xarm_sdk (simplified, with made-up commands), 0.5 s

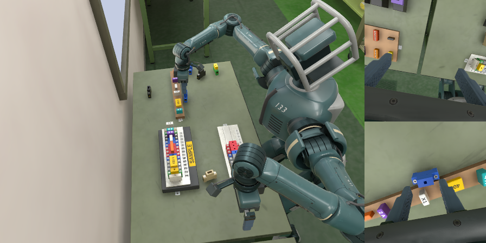R 432 -343 78, 0 0 -100, 15 99 0, 47. L 337 401 279, 0 -1 -100, -1 -100 1, 110. Base. Camera 481 772 1028, -1 -68 -73, -99 9 -7
right.set_servo_cartesian([432.2, -342.7, 77.5, -179.8, -0.2, 171.4])
right.set_gripper_position(362)
left.set_servo_cartesian([337.5, 401.3, 279.0, 179.5, 0.1, -0.4])
left.set_gripper_position(850)
base.move(0.0, 0.0, 0.0)

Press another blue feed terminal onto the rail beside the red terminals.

right.set_servo_cartesian([432.1, -342.2, 52.2, -179.6, 0.3, 171.9])
left.set_servo_cartesian([337.7, 401.4, 279.1, 179.5, 0.1, -0.4])
base.move(0.0, -0.1, 0.0)
